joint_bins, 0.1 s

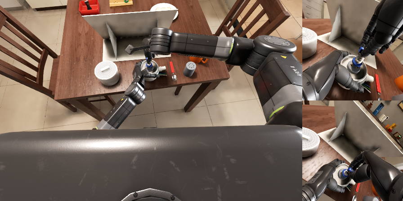R joints 68 23 -87 102 33 -73 71, 474 0 144, 1 2 -100, 97 24 1, 7, tips 15 34 124, 21 56 125, 4 57 126, -13 50 121, -28 52 109. L joints 4 7 -39 95 -37 -41 120, 475 -6 51, 54 -65 -53, -77 -64 1, 96, tips 16 13 122, 22 -110 122, 5 -107 125, -12 -104 122, -28 -101 104. Torso joints 350. Base. Camera 51 -1 657, 37 -1 -93, -3 -100 0

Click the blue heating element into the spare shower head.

128 128 128 128 128 128 128 0 128 128 128 128 128 128 128 128 128 128 128 128 128 128 128 128 128 128 128 128 128 128 243 128 128 128 128 130 128 129 129 129 129 128 128 128 128 128 128 128 128 128
